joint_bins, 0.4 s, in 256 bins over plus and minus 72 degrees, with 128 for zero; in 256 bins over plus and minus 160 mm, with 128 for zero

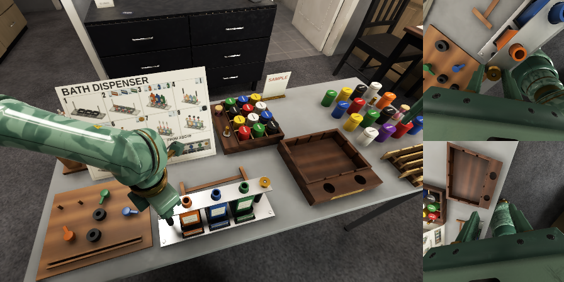R joints 132 78 -114 109 -121 119 -145, 416 -424 310, 1 1 -100, -71 -71 -1, 59. L joints 94 34 -108 131 101 -92 82, 327 114 133, 0 0 -100, -70 -71 0, 35. Torso joints 311. Base. Head 0 51. Camera 153 0 591, 63 0 -78, 0 -100 0

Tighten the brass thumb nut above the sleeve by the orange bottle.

128 128 128 128 128 128 128 137 131 127 125 128 127 131 170 81 128 128 128 128 128 128
